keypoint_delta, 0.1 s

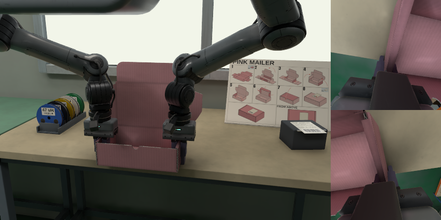R 43 416 873, 0 100 1, 98 0 -19, 14. L -200 420 907, 0 100 0, 98 0 -19, 13. Base. Camera 1285, 0 28 96, 100 0 0

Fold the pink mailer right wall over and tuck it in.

R500515496506500496495500498 L499502499489500501507500498 B500500500
